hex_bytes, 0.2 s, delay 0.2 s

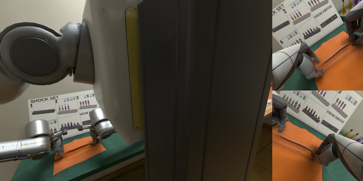R -272 468 623, -8 100 -5, -42 1 91, 0, tips 18 45 132, 18 60 134, 7 49 68, -11 47 60. L -423 462 545, 8 100 3, 42 0 -91, 15, tips 15 -29 134, 17 -73 135, 7 -47 80, -11 -43 71. Base. Camera 482, -1 25 97, 100 6 0

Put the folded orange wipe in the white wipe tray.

800800800800800800FFF8008008008008008008008008008008008008027FD7F37668187F3DC0800800800800800800800800800800800800800800800
